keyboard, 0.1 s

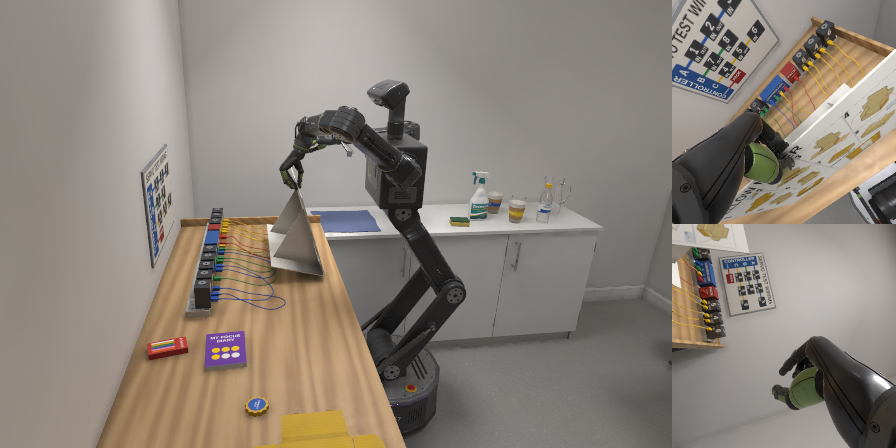R -129 467 2251, -83 54 12, -45 -53 -72, 7, tips 15 31 125, 15 62 126, 7 44 74, -10 40 66, -21 39 59. L -134 491 1712, 28 96 -4, 96 -28 5, 0, tips 15 -36 124, 20 -49 125, 4 -48 124, -13 -47 122, -28 -49 109. Base. Camera 781, 1 35 94, 100 -3 0

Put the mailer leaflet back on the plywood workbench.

L> a6 f5 s2 l1
